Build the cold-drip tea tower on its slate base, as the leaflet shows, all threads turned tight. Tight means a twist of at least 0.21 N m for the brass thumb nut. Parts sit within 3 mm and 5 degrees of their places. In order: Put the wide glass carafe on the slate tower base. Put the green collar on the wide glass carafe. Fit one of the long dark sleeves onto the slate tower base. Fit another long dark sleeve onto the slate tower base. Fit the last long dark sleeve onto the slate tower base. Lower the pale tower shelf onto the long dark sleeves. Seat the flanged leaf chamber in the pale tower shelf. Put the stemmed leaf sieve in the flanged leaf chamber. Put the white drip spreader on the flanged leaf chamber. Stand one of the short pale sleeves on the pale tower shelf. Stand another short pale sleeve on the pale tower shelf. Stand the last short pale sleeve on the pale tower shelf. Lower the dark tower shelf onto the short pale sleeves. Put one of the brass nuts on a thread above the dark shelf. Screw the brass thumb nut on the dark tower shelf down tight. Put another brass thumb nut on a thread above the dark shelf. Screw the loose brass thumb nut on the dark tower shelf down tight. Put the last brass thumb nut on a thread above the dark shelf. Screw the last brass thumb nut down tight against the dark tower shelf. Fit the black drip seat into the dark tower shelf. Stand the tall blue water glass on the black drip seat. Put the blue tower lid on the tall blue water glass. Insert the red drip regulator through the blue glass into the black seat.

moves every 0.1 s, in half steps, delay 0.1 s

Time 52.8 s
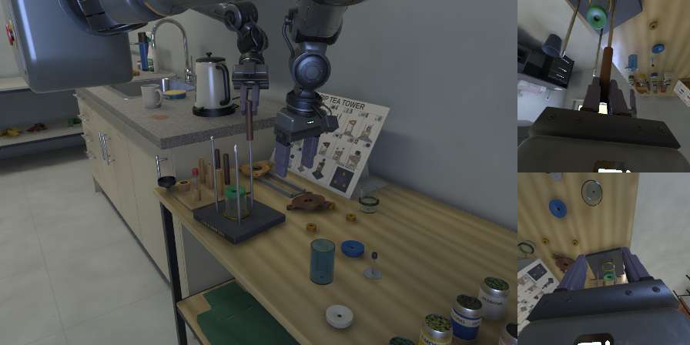C522 R517581444489598514421500439064e521488366 L493565503490575434599501486018e433485578

L501498502500524500500
L502500504500520500500
L501502502499506498500
L500502500499490498500
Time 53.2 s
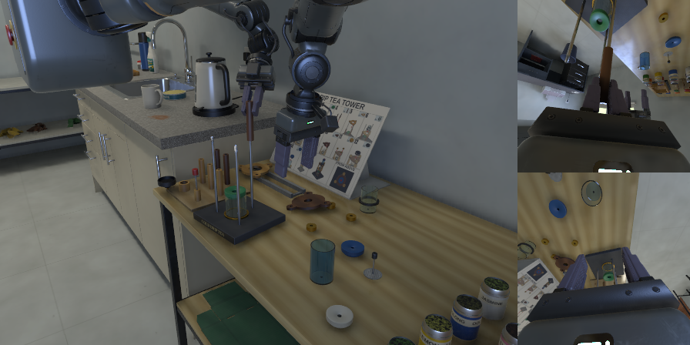C522 R517581444489598514421500439064e521488366 L493565503479574436595501469018e438482573

L498502501499486498500
hold
hold
hold
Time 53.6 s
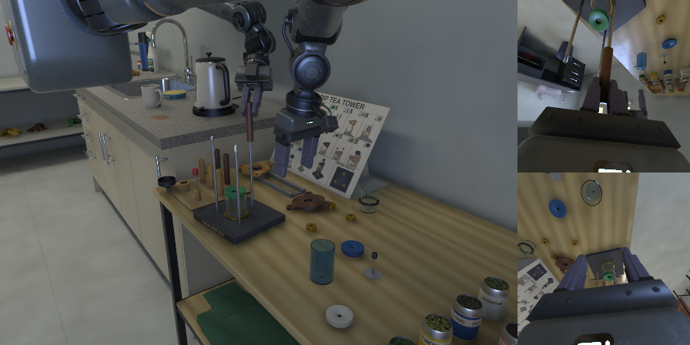C522 R517581444489598514421500439064e521488366 L492566503484574435597500476018e435484576

L500522500
L500544500
L499556498
L500558500502500499500
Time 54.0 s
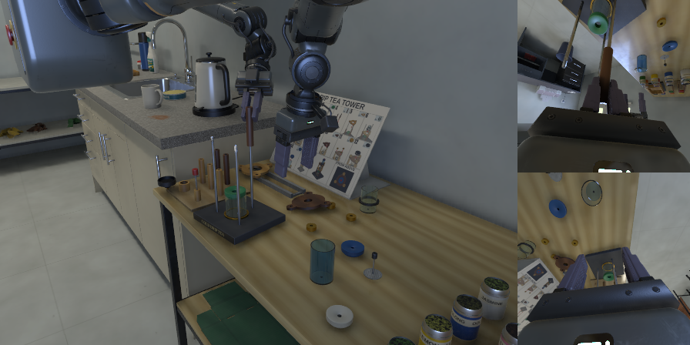C522 R517581444489598514421500439064e521488366 L492572503484574435597500476018e437488575

L500562500
L500562500
L500562500
L501562502
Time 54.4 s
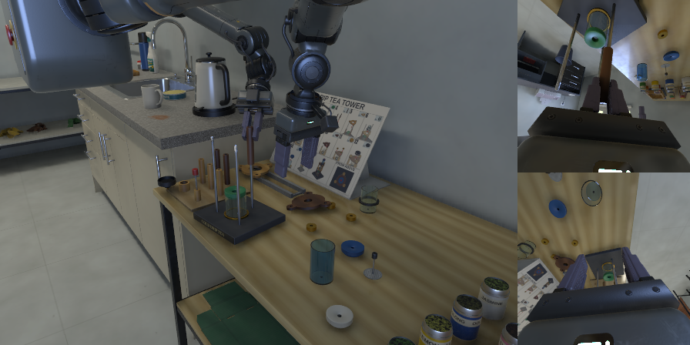C522 R517581444489598514421500439064e521488366 L492585503484574435597500476018e440496573

L500562500e514532487
L498560501e511526486
L498560501
L500562500
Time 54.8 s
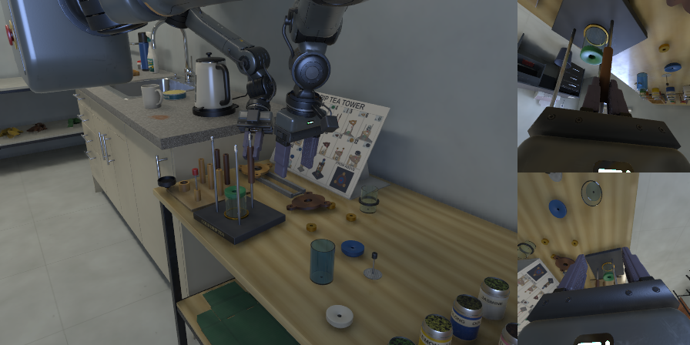C522 R517581444489598514421500439064e521488366 L492598503484574435597500476018e442501571

L500560500
L500556500
L500542500
L500528500
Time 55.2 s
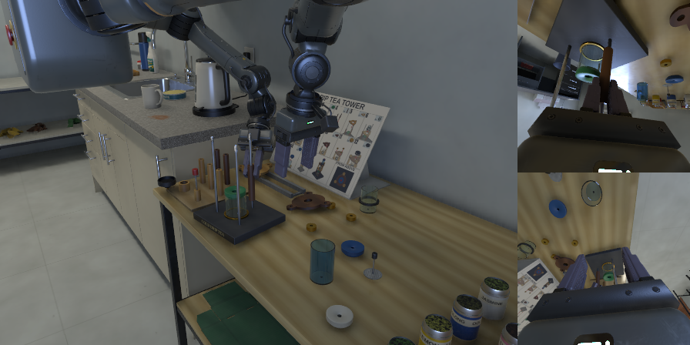C522 R517581444489598514421500439064e521488366 L492611504484574435597500476018e444510567

L501518502
L498514501
L498508501
hold
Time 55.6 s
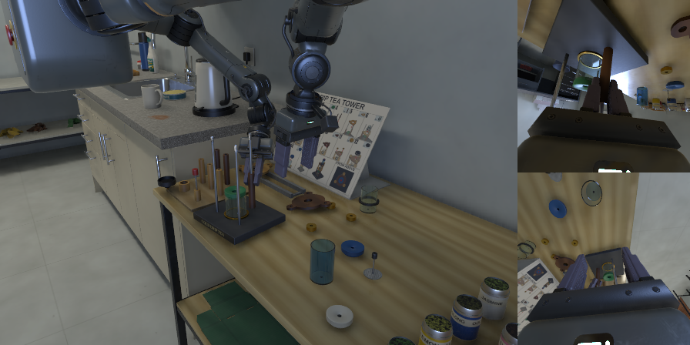C522 R517581444489598514421500439064e521488366 L492616503484575435597500476018e445513565

hold
L500500500
hold
hold
hold
L500500500500500500510
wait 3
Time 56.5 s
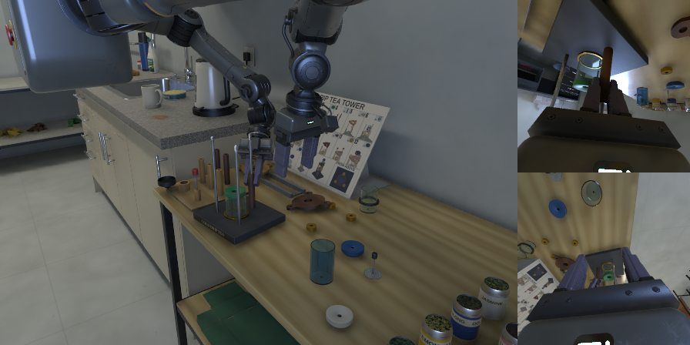C522 R517581444489598514421500439064e521488366 L492616503484574435597500476028e445513565

L501494506
L505478520
L509460536501500502515
L511446546
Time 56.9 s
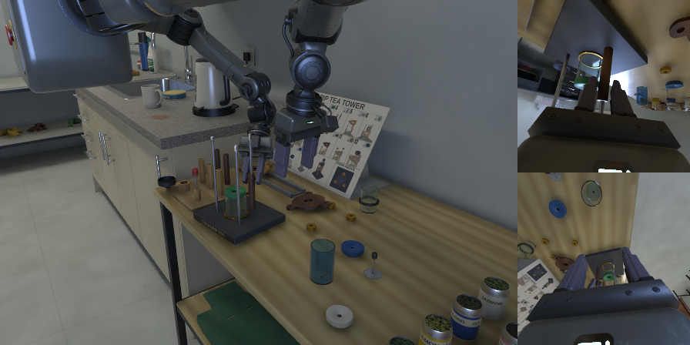C522 R517581444489598514421500439064e521488366 L493614505484575435597500476028e444511566

L510440544500494500500
L501446535500482500500
L489456528500474500500
L476472529500472500500
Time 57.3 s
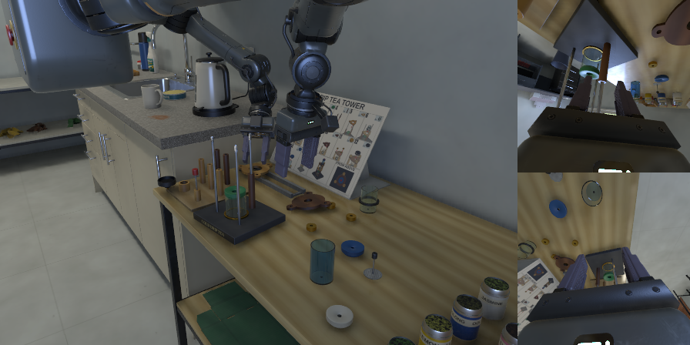C522 R517581444489598514421500439064e521488366 L494601514488575435598500482043e439504573

L473484531500472500500
L477492527500468500500
L485494523500466500500
L483494524498464501500e434502534
